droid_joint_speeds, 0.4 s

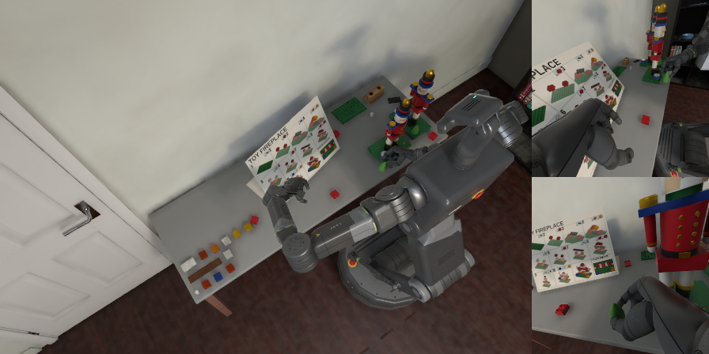R joints 19 55 -85 119 -46 -33 151, 267 -67 91, 8 78 -62, 99 -10 0, 9, tips 15 30 124, 15 61 125, 7 45 63, -10 43 56, -22 42 51. L joints 44 82 -73 99 133 -50 -48, 318 334 184, -34 -34 -88, -71 70 0, 31, tips 15 -15 125, 15 -78 126, 6 -44 74, -10 -40 66, -21 -40 59. Torso joints 386. Base. Camera -224 739 1684, 42 -18 -89, -54 -83 -8

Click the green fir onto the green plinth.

[-0.37, 0.45, 0.20, 0.10, -0.25, -0.34, 0.47, 1.00, 0.000, 0.000, 0.000, 0.000, 0.000, 0.000, 0.000, 0.000, 0.000, 0.000, 0.000, 0.000, 0.000, 0.000, 0.000, 0.00, 0.00, 0.00, 0.00, 0.00, 0.00, 0.00, 0.69, 0.000, 0.000, 0.000, 0.000, 0.000, 0.000, 0.000, 0.000, 0.000, 0.000, 0.000, 0.000, 0.000, 0.000, 0.000, -0.001, 0.000, 0.000, 0.000]
